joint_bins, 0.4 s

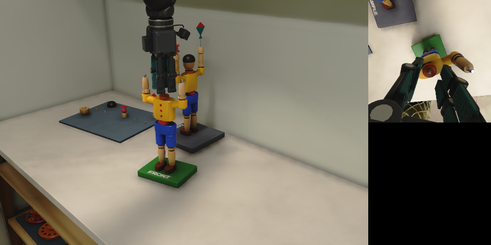R joints 162 32 -9 103 -32 -56 39, 657 -522 280, -1 0 -100, -63 -78 0, 34. Torso joints 581. Base. Camera -172 -1106 598, 78 49 -39, 52 -85 -3

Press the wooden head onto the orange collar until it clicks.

134 119 135 120 139 112 127 77 128 128 128 128
